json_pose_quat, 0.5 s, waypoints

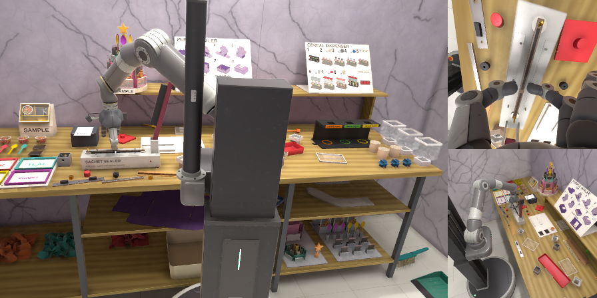R 445 508 99, 0 -1 -100, 95 32 0, 16, tips 0 -21 158, 30 123 159, 0 18 160, -30 125 157. Base. Camera -1008 149 739, 91 -8 -40, -6 -100 7
{"arm": {"position": [0.445, 0.508, 0.099], "rotation": [0.004, 0.584, 0.812, -0.003], "gripper": 0.016, "thumb": [0.000, -0.021, 0.158], "index": [0.030, 0.123, 0.159], "middle": [0.000, 0.018, 0.160], "ring": [-0.030, 0.125, 0.157]}, "base": [0.000, 0.000, 0.000]}

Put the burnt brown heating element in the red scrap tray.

{"arm": {"position": [0.449, 0.523, 0.097], "rotation": [0.001, 0.650, 0.760, 0.001], "index": [0.030, 0.125, 0.157], "middle": [0.000, 0.019, 0.160]}}
